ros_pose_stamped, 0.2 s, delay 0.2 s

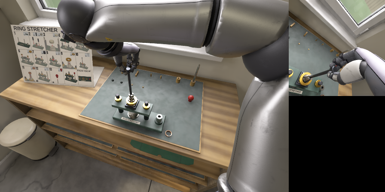R 464 -37 1082, 3 -3 -100, 64 -76 4, 8, tips 12 29 104, 20 49 106, 5 49 105, -9 36 47. Base. Head -12 49. Camera 127 -17 1338, 65 -14 -75, -21 -98 0
pose: {position: {x: 0.4640, y: -0.0374, z: 1.0818}, orientation: {x: 0.939, y: 0.343, z: 0.007, w: 0.018}}
gripper: {position: 0.0075}
thumb: {thumb_x: 0.0124, thumb_y: 0.0290, thumb_z: 0.1043}
index: {index_x: 0.0200, index_y: 0.0488, index_z: 0.1056}
middle: {middle_x: 0.0047, middle_y: 0.0494, middle_z: 0.1053}
ring: {ring_x: -0.0085, ring_y: 0.0358, ring_z: 0.0467}
base: {forward: 0.0000, left: 0.0000, turn_left: 0.000}
head: {pan: -0.211, tilt: 0.847}

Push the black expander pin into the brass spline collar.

pose: {position: {x: 0.4651, y: -0.0378, z: 1.0229}, orientation: {x: 0.939, y: 0.343, z: 0.003, w: 0.015}}
gripper: {position: 0.0000}
thumb: {thumb_x: 0.0136, thumb_y: 0.0383, thumb_z: 0.1013}
index: {index_x: 0.0193, index_y: 0.0431, index_z: 0.1037}
middle: {middle_x: 0.0047, middle_y: 0.0464, middle_z: 0.1036}
ring: {ring_x: -0.0085, ring_y: 0.0358, ring_z: 0.0466}
base: {forward: -0.0001, left: -0.0001, turn_left: 0.000}
